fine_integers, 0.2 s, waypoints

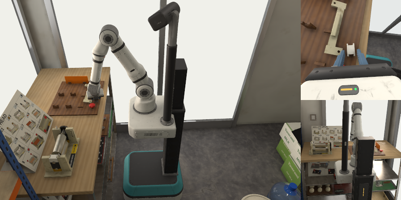R 413 -129 48, 13 -55 -82, -97 -24 1, 38. Base. Camera 84 1231 1099, -4 -78 -62, -100 4 1
41305,-12864,4802,21209,-16496,6572,3815,0,0,0

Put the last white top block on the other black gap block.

41314,-13070,4332,21204,-16501,6580,3815,-8,-2,-5
